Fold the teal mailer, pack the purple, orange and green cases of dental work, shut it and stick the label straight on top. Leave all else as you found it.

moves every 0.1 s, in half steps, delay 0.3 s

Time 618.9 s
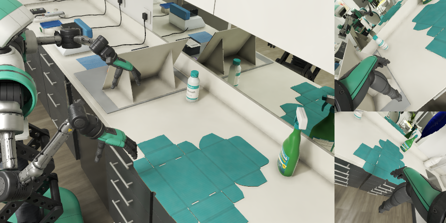C535 R470693457499600500593501536096t515488623i521606624m504606625r487607622l472604602e393704431 L467694573500600500407500464096t515512623i521394624m504394625r487393622l472396602e396668632

hold
R500492500 L500492500e499508496
R499478498e505488507 L497478499e500514486
R497462499e507474510 L497462499e497510478
R498452501e507462507 L498452501e495500475
R498446501e508456504 L500446500e495494472
R500452500e504458502 L500452500e495490475
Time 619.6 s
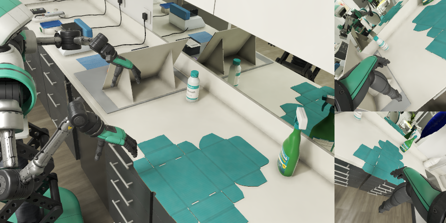C535 R470690457500600500593500536096t515488623i521606624m504606625r487607622l472604602e393703431 L467690573500600500407500464096t515512623i521394624m504394625r487393622l472396602e396670631

R500460500e501460504 L500462500e494490477
R500466500e497466507 L500470500e493494476
R501476502e494472509 L500478500e490500475
R501492502e496488508 L500494500e493512478
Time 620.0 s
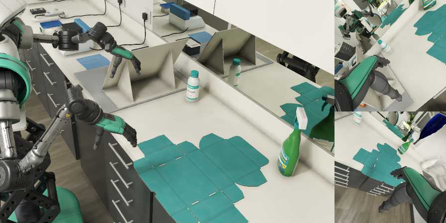C535 R470679457499600500593500536096t515488623i521606624m504606625r487607622l472604602e395694432 L467679573501600500407500464096t515512623i521394624m504394625r487393622l472396602e395669625

Le497512488
hold
hold
hold
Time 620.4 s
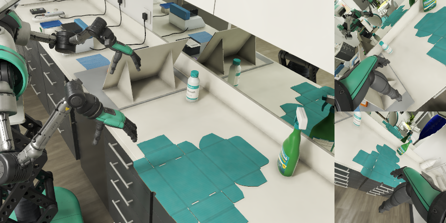C535 R470675457499600500593501536096t515488623i521606624m504606625r487607622l472604602e394688434 L467676573500600500407500464096t515512623i521394624m504394625r487393622l472396602e393668620

hold
B500497501
L500498500 B499491502
B499486503
B499481505
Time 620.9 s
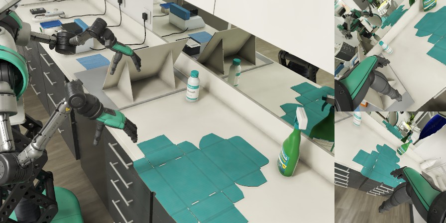C535 R470675457499600500593501536096t515488623i521606624m504606625r487607622l472604602e394688434 L467676573501600500407500464096t515512623i521394624m504394625r487393622l472396602e393669620

B499476506
B499472507
B499468508
B498463509
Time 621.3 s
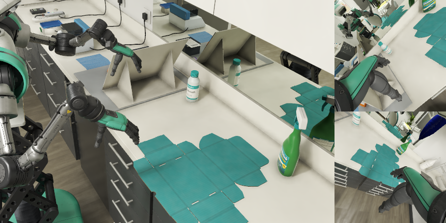C535 R472675453500600500593501537096t515488623i521606624m504606625r487607622l472604602e397688429 L469676569501600500407500463096t515512623i521394624m504394625r487393622l472396602e394669615

B498459510
B498456511
B498453512
B498451512
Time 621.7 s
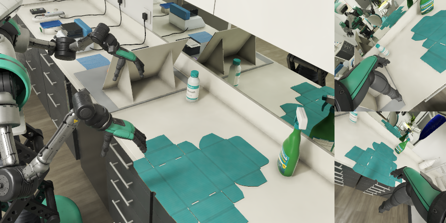C535 R479675443499600500592501540096t515488623i521606624m504606625r487607622l472604602e404688417 L472676559501600500408500461096t515512623i521394624m504394625r487393622l472396602e397669603

B498449513
B497448513
B497447513
B498446513
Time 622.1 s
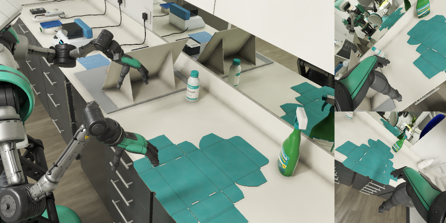C535 R488675428499600500590501543096t515488623i521606624m504606625r487607622l472604602e415688400 L478676543501600500409501458096t515512623i521394624m504394625r487393622l472396602e401669585

B498447513
B498448513
B498449513
B498451513
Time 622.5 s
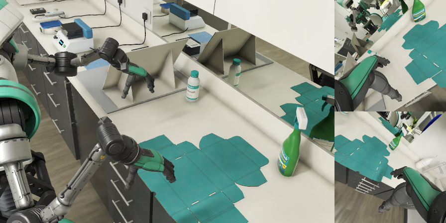C535 R500675412500600500589500546096t515488623i521606624m504606625r487607622l472604602e428688380 L485676527501600500411501454096t515512623i521394624m504394625r487393622l472396602e407669565

B497453512
B497456511
B498459510
B499463509
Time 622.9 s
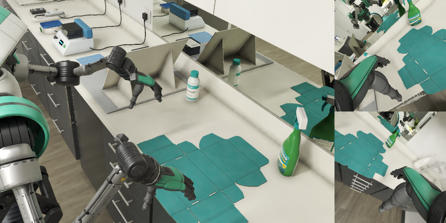C535 R513675397499600500587501550096t515488623i521606624m504606625r487607622l472604602e441688363 L493676511501600500413500451096t515512623i521394624m504394625r487393622l472396602e413669546

B499467508
B498471507
B498476506
B499481505
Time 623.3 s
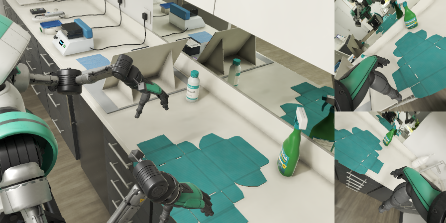C535 R523675385499600500585500552096t515488623i521606624m504606625r487607622l472604602e453688348 L500676498501600500415501448096t515512623i521394624m504394625r487393622l472396602e418669531

B500486503
B500491502
hold
hold
